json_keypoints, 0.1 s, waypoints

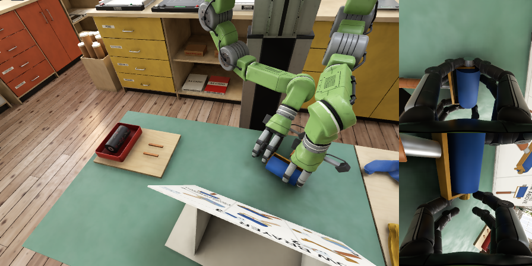R 450 -44 30, 61 -37 -70, 62 -31 72, 27, tips 18 -22 147, 18 21 147, -18 21 146, -18 -21 146. L 510 65 34, 0 0 -100, 84 -54 0, 15, tips 19 22 147, 18 -9 146, -18 -39 146, -18 36 146. Base. Camera 884 -123 603, -65 -20 -73, -21 97 -8
{"right": {"points": [377.0, 0.7, 114.0, 435.7, -36.6, 13.5, 465.1, -51.4, 47.2], "thumb": [18.2, -21.7, 146.9], "index": [18.4, 21.4, 146.6], "middle": [-18.4, 21.2, 146.3], "ring": [-18.4, -20.6, 146.3]}, "left": {"points": [510.1, 65.2, 154.0, 525.2, 55.8, 34.1, 495.7, 74.6, 34.0], "thumb": [18.8, 21.7, 146.6], "index": [18.4, -9.3, 146.2], "middle": [-18.4, -39.5, 146.1], "ring": [-18.4, 35.9, 146.5]}, "base": [0.0, 0.0, 0.000]}

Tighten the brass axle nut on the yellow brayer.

{"right": {"points": [377.3, -0.2, 114.6, 436.0, -37.1, 14.3, 463.5, -50.9, 44.8], "thumb": [18.2, -17.7, 146.9], "index": [18.4, 18.4, 146.6], "middle": [-18.4, 18.3, 146.3], "ring": [-18.4, -17.6, 146.3]}, "left": {"points": [510.5, 65.1, 152.9, 519.3, 59.7, 32.9, 501.6, 70.8, 32.9], "thumb": [18.8, 9.5, 142.8], "index": [18.4, 9.0, 137.7], "middle": [-18.4, -21.3, 143.1], "ring": [-18.4, 15.5, 142.3]}, "base": [-0.5, -0.1, 0.000]}
